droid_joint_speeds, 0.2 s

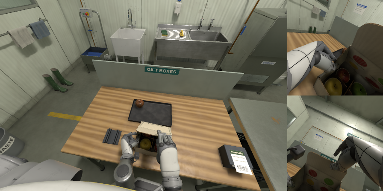R joints -2 29 -77 127 -90 -60 91, 337 4 296, 81 32 -49, 49 7 87, 17, tips 15 27 134, 16 74 136, 7 47 80, -11 43 71. L joints -20 23 -55 116 -69 -66 154, 388 121 138, 76 -40 -51, -47 -88 -1, 0, tips 17 -44 134, 17 -60 135, 7 -48 68, -11 -47 60. Torso joints 880. Camera 129 19 779, 66 17 -73, 24 -97 0

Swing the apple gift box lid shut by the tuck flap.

[-0.02, -0.14, 0.05, -0.21, -0.08, -0.10, 0.08, 0.84, 0.000, 0.000, 0.000, 0.000, 0.000, 0.000, 0.000, 0.000, 0.000, 0.000, 0.000, 0.000, 0.00, 0.00, 0.00, 0.00, 0.00, 0.00, 0.00, 1.00, 0.000, 0.000, 0.000, 0.000, 0.000, 0.000, 0.000, 0.000, 0.000, 0.000, 0.000, 0.000, 0.000]
